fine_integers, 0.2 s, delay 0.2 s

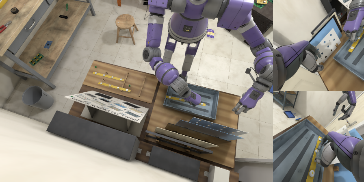R 466 142 911, 9 4 -99, -1 100 4, 2, tips 17 34 107, 20 57 109, 6 45 63, -10 43 56. L 461 360 1015, 20 0 -98, -92 34 -19, 30, tips 15 -25 124, 23 -70 126, 7 -70 125, -10 -40 67. Camera 836 -28 1853, -34 -18 -92, -31 95 -7
46567,14210,91077,-152,30470,557,197,1717,3372,10672,1974,5666,10867,629,4473,6289,-1000,4297,5584,46143,35997,101515,-17015,24303,-1732,2968,1502,-2488,12396,2349,-6951,12562,653,-6961,12490,-1005,-4026,6661

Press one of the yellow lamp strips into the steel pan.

47553,17725,90200,31,31358,697,0,1807,4167,10255,2058,4756,10346,627,4475,6281,-1001,4318,5651,46135,35986,101535,-17011,24308,-1749,2988,1513,-2460,12401,2326,-6950,12490,651,-6971,12490,-1004,-4026,6671
